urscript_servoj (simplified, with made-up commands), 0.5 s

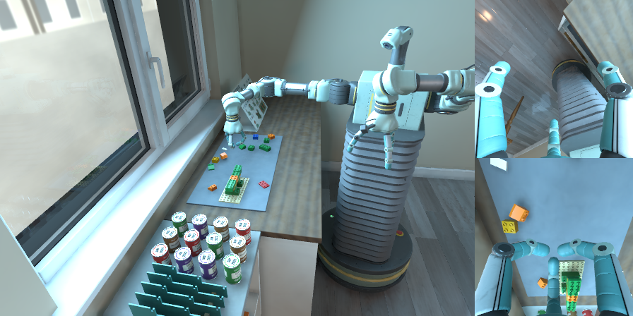R joints 92 94 -92 84 -127 111 65, 314 -667 120, -1 -2 -100, 35 94 -2, 15, tips 0 -16 132, 14 7 132, -13 7 132. L joints 118 6 -99 72 -100 115 -63, 511 -16 319, 0 0 -100, 0 -100 0, 142, tips 0 82 147, 71 -41 147, -71 -41 147. Torso joints 313. Base. Camera 1468 -18 841, -75 -42 -51, -45 89 -7
right: servoj([1.6123, 1.6410, -1.6016, 1.4698, -2.2247, 1.9357, 1.1264])
right: rq_move(228)
right: set_thumb([0.000, -0.016, 0.132])
right: set_index([0.014, 0.007, 0.132])
right: set_middle([-0.013, 0.007, 0.132])
left: servoj([2.0611, 0.1079, -1.7219, 1.2617, -1.7428, 2.0013, -1.1010])
left: rq_move(0)
left: set_thumb([0.000, 0.082, 0.147])
left: set_index([0.071, -0.041, 0.147])
left: set_middle([-0.071, -0.041, 0.147])
set_torso([0.313])
set_base([0.000, 0.000, 0.0000])

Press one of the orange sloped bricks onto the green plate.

right: servoj([1.5876, 1.6057, -1.5800, 1.4722, -2.2179, 1.9299, 0.8957])
right: rq_move(222)
right: set_thumb([0.000, -0.017, 0.133])
right: set_index([0.015, 0.009, 0.133])
right: set_middle([-0.015, 0.009, 0.133])
left: servoj([2.0615, 0.1087, -1.7214, 1.2629, -1.7427, 2.0011, -1.1002])
set_base([0.000, 0.000, 0.0001])
